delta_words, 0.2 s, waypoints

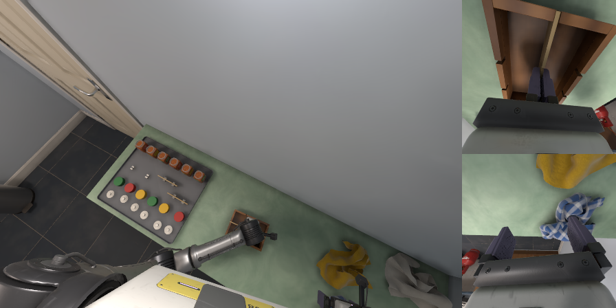R 357 712 -266, 0 100 0, 97 0 -26, 94. L 75 842 -44, 0 100 0, -39 0 -92, 3. Base. Head 15 69. Camera 883, 0 93 36, 100 0 0

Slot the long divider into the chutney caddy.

L right 0 tipaway 0 open 12 B500500500 E500500
